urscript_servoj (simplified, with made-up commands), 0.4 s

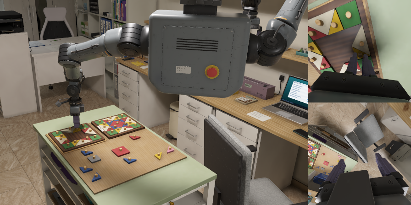R joints 140 29 -129 98 -75 41 149, 496 -219 531, 0 0 -100, 0 -100 0, 94. L joints 44 68 -79 57 -54 3 5, 370 640 53, 0 0 -100, 96 28 0, 18. Torso joints 708. Base. Camera -1138 -34 866, 91 15 -39, 17 -99 2
right: servoj([2.4499, 0.5140, -2.2442, 1.7138, -1.3103, 0.7071, 2.6034])
right: rq_move(0)
left: servoj([0.7711, 1.1841, -1.3750, 0.9920, -0.9512, 0.0522, 0.0840])
left: rq_move(205)
set_torso([0.708])
set_base([0.000, 0.000, 0.0000])

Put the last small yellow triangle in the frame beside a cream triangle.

left: servoj([0.7208, 1.3125, -1.3574, 1.3722, -0.9285, -0.0811, 0.1503])
left: rq_move(172)
